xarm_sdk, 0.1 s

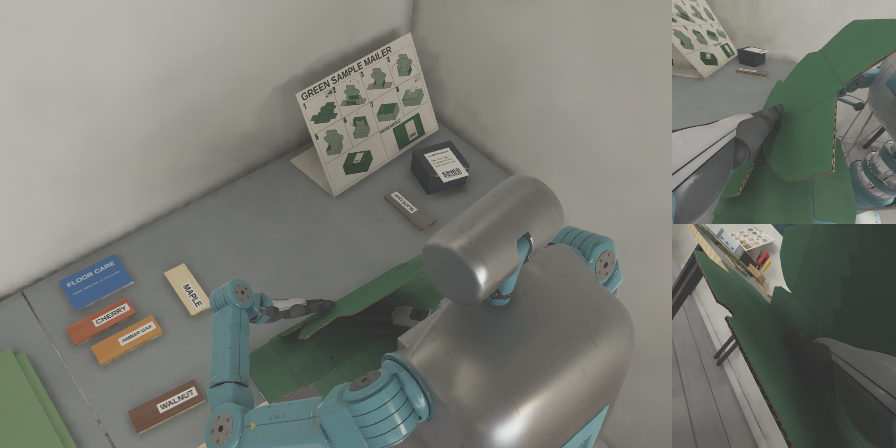R 337 -64 772, 32 19 -93, 80 48 37, 30, tips 56 104 74, 27 143 97, 5 154 101. L 381 135 890, -69 -13 -72, -39 90 21, 32, tips 58 -103 75, 26 -144 96, 4 -154 101. Base. Camera -261 593 2181, 51 -41 -75, -62 -79 1
right.set_servo_cartesian([336.7, -63.6, 772.0, 158.3, 0.0, 121.1])
right.set_gripper_position(262)
right.move_thumb(55.9, 103.8, 74.5)
right.move_index(27.0, 143.0, 96.9)
right.move_middle(4.6, 153.9, 101.4)
left.set_servo_cartesian([380.6, 134.6, 889.6, 163.9, -41.7, -145.8])
left.set_gripper_position(280)
left.move_thumb(58.2, -102.7, 74.6)
left.move_index(26.4, -144.4, 95.7)
left.move_middle(4.2, -154.2, 100.9)
base.move(0.0, 0.0, 0.0)

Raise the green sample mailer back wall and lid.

right.set_servo_cartesian([333.2, -64.3, 763.0, 161.2, 0.0, 121.7])
right.set_gripper_position(129)
right.move_thumb(55.3, 104.0, 74.3)
right.move_index(27.1, 136.6, 103.1)
right.move_middle(4.6, 143.9, 111.5)
left.set_servo_cartesian([377.5, 128.7, 869.6, 164.6, -35.7, -148.3])
left.set_gripper_position(264)
left.move_thumb(55.8, -103.9, 74.4)
left.move_index(26.7, -142.9, 97.3)
left.move_middle(4.2, -153.2, 102.2)
base.move(0.1, 0.0, 0.0)
